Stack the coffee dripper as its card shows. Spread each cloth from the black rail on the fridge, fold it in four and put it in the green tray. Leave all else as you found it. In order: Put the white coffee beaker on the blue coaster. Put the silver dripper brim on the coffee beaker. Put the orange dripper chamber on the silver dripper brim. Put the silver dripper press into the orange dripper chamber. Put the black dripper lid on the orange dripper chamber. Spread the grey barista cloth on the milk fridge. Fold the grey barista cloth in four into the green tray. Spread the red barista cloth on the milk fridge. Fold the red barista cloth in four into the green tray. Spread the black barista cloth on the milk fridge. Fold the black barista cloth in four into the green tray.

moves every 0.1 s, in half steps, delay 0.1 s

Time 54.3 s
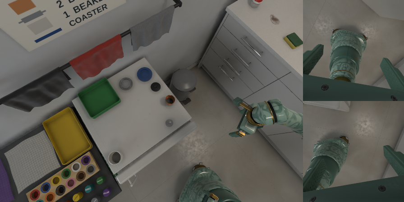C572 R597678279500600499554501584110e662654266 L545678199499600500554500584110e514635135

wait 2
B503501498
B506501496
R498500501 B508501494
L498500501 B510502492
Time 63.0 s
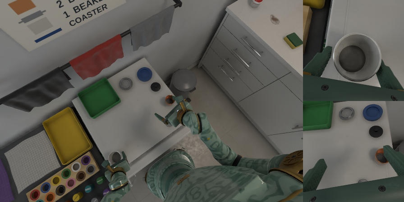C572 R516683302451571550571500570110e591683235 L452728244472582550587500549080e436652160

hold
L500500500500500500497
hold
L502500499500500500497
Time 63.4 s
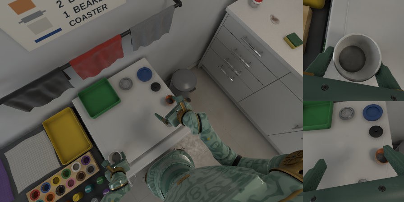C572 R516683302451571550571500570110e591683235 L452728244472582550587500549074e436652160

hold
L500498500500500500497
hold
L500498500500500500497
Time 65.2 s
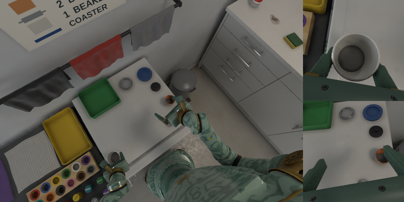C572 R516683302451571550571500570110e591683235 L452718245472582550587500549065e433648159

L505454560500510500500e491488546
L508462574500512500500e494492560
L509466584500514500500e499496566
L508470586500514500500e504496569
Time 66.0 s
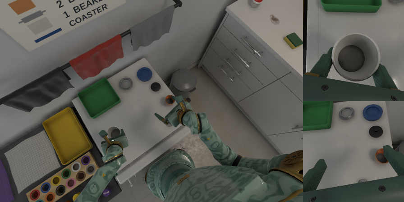C572 R516683302451571550571500570110e591682235 L454703277481582554595500532065e434645185

L505482549502508499500
L504486539500506500500
L504488528501504502500
L503490520503504501500
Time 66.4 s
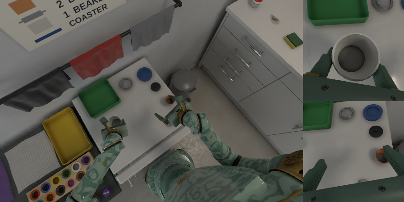C572 R516683302451571550571500570110e591682235 L455700288484582555596500526065e435644192

L501496508
hold
hold
Re507500508
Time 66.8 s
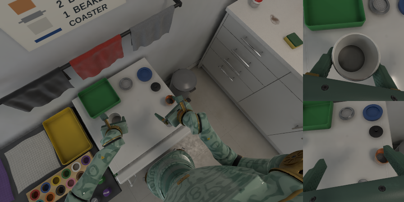C572 R516683302451571550571500570110e591682235 L455699289485582556597500525065e436644193

Re518502521
hold
hold
hold
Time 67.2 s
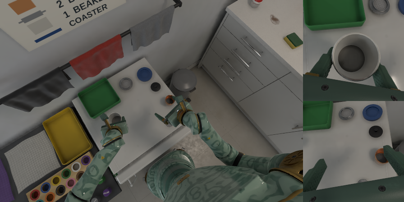C572 R516683302451571550571500570110e593683237 L456699289485582556597500525065e436644193

hold
B500494500
B500484500
B500473500
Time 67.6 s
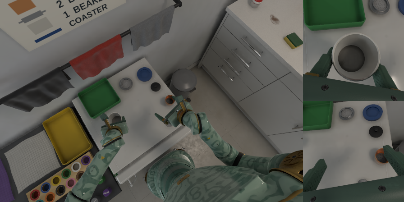C572 R517683303451571551571499570110e596682239 L456699290485581556597500525065e438644195

B501463499
B501457499
B500454500
B500455500
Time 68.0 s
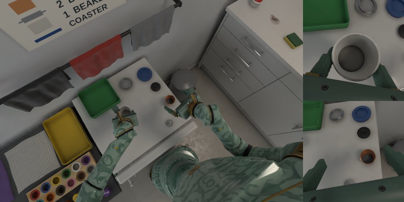C572 R532684314451571551571500570110e611683250 L471699301485582556597500525065e453644206

B501459499
B501465499
B500475500
R497498497500500500500 L497498497 B500487500
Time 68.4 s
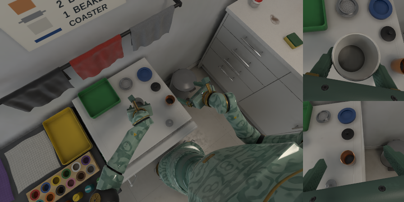C572 R547684324451571550571500570110e624683258 L486699311485582556597501525065e466644215

hold
R494498496
hold
hold
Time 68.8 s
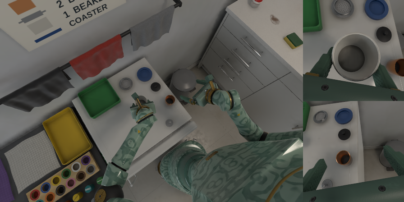C572 R547683324451571550571500570110e624682259 L486699311485582556597500525065e466644215

hold
hold
hold
hold
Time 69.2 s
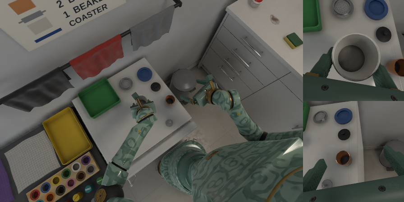C572 R548683324451571550571500570110e624682259 L487699311485582556597500525065e466644215

hold
hold
hold
R500498500e496510508 L500496500e496504501
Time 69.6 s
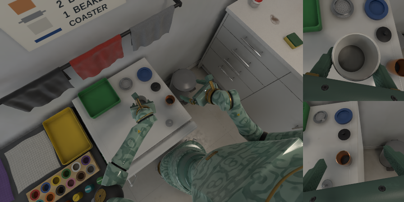C572 R548683324451571550571500570110e624682259 L487699311485582556597500525065e466644215

Re494518513 Le494510500
R500498500e493522515 Le492514501
R500496500e490524519 Le490514502
Re487530524 Le490518502
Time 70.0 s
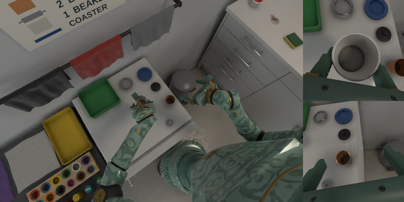C572 R547683324451571551571500570110e623687262 L487699312485581556597500525065e465646216

Re487532528 Le488522502
R500496500e485534535 L500496500e487522505
Re484534538 Le487522505
Re483534540 Le488524507
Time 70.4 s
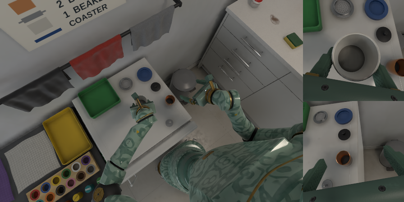C572 R548683324451571550571500570110e620695269 L487699311485582556597500525065e462651216

Re482534545 Le488524507
Re484532549 Le488524507
R501500502e486528554 Le488524509
Re486524556 L500498500e488522509
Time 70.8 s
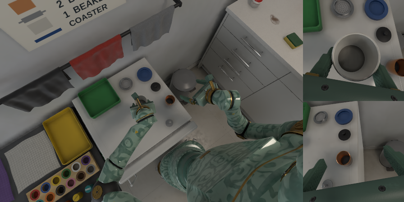C572 R548683324451571550571500570110e616702280 L487699311485581556597500525065e459657218

Re488520553 Le490520508
Re491514550 L500500500e492516507
Re495508544 L500500500e494512506
R500500500e497506537 Le496510506
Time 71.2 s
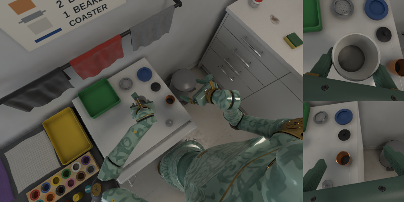C572 R548683324451571550571500570110e614705291 L487699311485582556597500525065e457661219

R500502500e499502528
Re500502517
hold
R499498498
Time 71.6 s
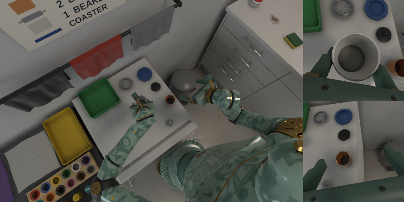C572 R548683324451571550571500570110e614706295 L487699312485581556597500525065e457662220

hold
hold
R503504508500496500500 L502502506
R506508517500492500500 L504504516
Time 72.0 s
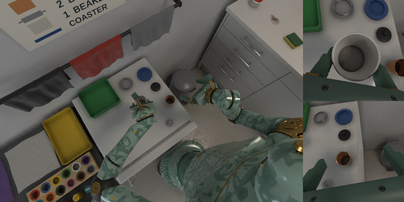C572 R547683325450571550571500571110e614706294 L487699312485581556597500525065e457662220

R510512528501486502500 L505508526500502500500
R512518540501480504500 L508510533500504500500
R515522552501474504500 L508512544
R517524558501470504500 L508514552500504500500
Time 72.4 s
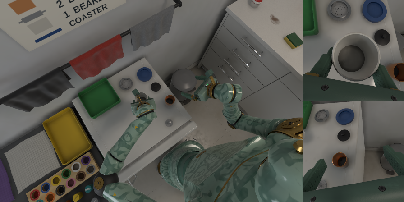C572 R549687332443570543561501579110e614709286 L488701318486582556597500524065e460663227

R516530560503470503500e484502478 L510514556
R512536562503468503500e467498484 L510514556500504500500
R505540560501468504500e460492500 L510514556
R498544558501468504500e450486510 L510514556502504499500
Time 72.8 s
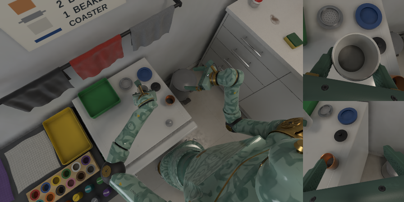C572 R552693346432568529539500592110e609709285 L489705331488582556598500521065e467665236

R493546556501470504500e444480516 L510512556
R487544547501472502500e451476524 L510512550503504501500
R483542540503474501500e461476527 L509510543
R483538534503478501500e469476526 L507508538500502500500
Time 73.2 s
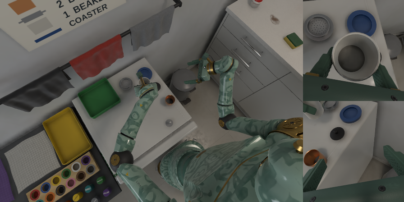C572 R550703358425565512517501599110e599704290 L491709343489582556598500518065e474665244

R485534529500482500500e475478526 L505506530500502500500
R487528524500486500500e479478525 L503504525
R489520517500490500500e483484519 L502502518
R493512511502494499500e488488513 L503500514
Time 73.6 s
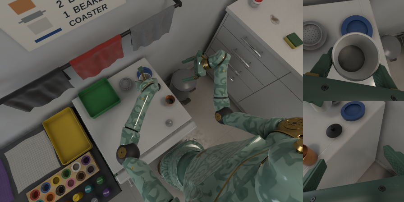C572 R546711364423564502503501600110e594699295 L492711350490582556599500517065e479664249

R498506507502498499500
hold
R501498497500500500500 L502498499
R501498497 L502498499
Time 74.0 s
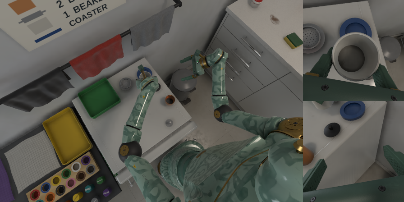C572 R546712366423564501501500600110e593698296 L492711351490582556599500517065e480664250

L502498499500502500500
hold
R500498500
L499496498
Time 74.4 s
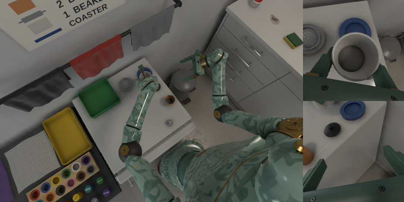C572 R546712366423564501501500600110e593698296 L492711351491582556599500516065e480664250

Re499512504 Le494506500
R500496500e501520508 L502496499e490512502
R500496500e502526510 Le488516502
Re502528512 Le487516505
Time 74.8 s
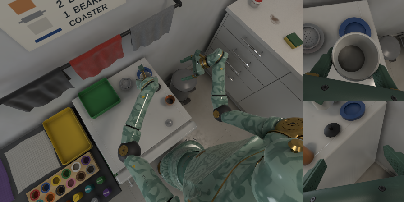C572 R546712366423564501501500600110e593702297 L493711351491582556599500516065e478666250

Re505532513 Le487520505
Re504534516 Le485520505
R500496500e503536520 L500496500e483522506
Re504538522 Le484524508
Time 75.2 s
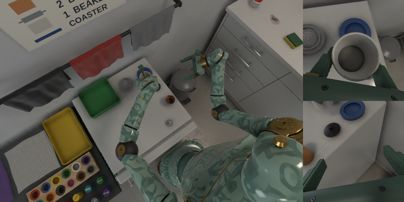C572 R546712366423564501501500600110e594710301 L492711351491582556599500516065e475671252

Re506538523 Le484524508
R500498500e506538523 Le484524508
Re505536526 Le484524510
Re506536528 Le484522510
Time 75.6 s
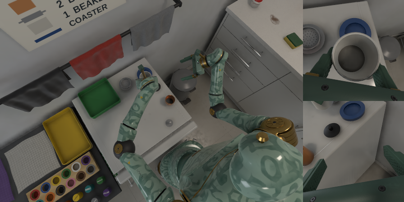C572 R546712366424564501501500600110e595718306 L492710351490582556599500516065e471677254

Re506536528 Le485522512
R500498500e506534530 Le485522512
Re506532530 Le485522512
Re506528528 L499500498e489520510
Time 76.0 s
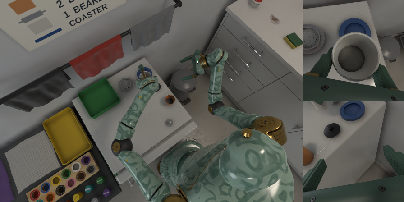C572 R546712366424564501501500600110e597726313 L492710351490582556599500516065e468682256

Re506522521 Le490516508
Re504518518 L500498500e492512507
R500500500 L502500499e494510506
R500502500
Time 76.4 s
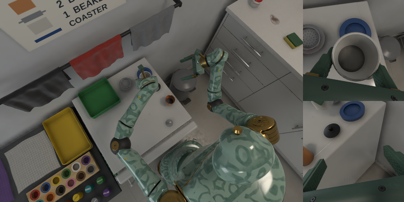C572 R546712366424564500501500600110e598730317 L492711351491582556599500517065e466685258

hold
hold
hold
hold
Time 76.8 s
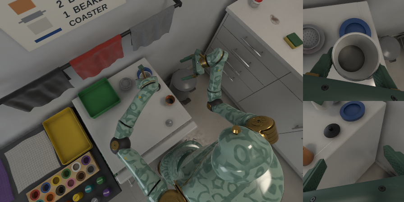C572 R546712366423564500501500600110e598730317 L493711351490582556599500516065e466685258

hold
hold
L499502509
L497508520
L497512533
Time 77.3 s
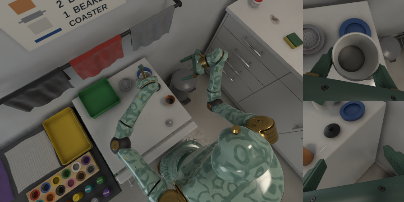C572 R546712366423564500501500600110e598730317 L492711353491582556599500516065e467685259

L496512542
L496514546
L496516546
L495518544
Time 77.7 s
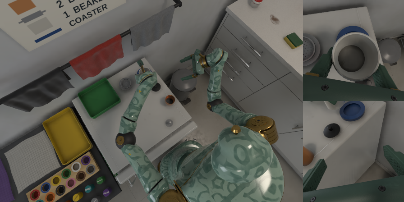C572 R546712366423564500501500600110e598730317 L491715362491582556599500516065e475685265

L495518540
L496520529
L497522520
L498520511
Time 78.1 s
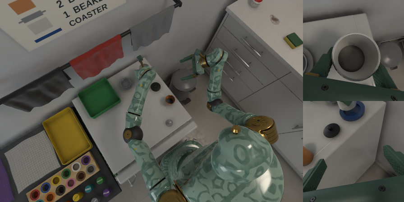C572 R546712366423564500501500600110e598730317 L490720370491582556599500516065e482686269

L499516504
L501508502
hold
L501498497502500499500
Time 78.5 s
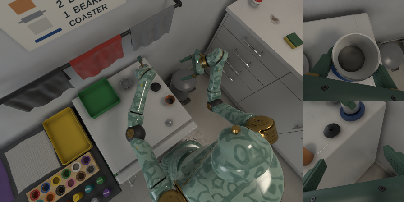C572 R546712366423564500501500600110e598730317 L490723372491582556599500516065e483687270

hold
hold
L500496500
hold
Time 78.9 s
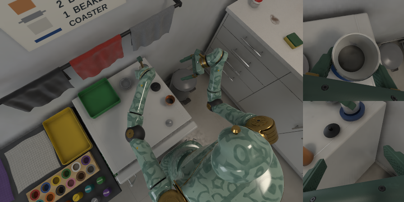C572 R546712366423564500501500600110e598730317 L490723371491582557599500516065e482687270

L502500499
L502504499
L502504499
L502506499
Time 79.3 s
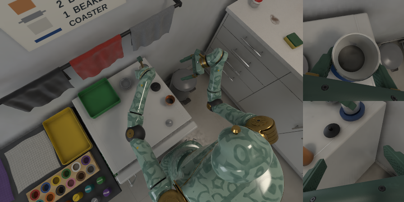C572 R546712366423564500501500600110e598730317 L490724372491582557599500516065e482687270

L501506497
L499506498
L499504498501498502500
hold
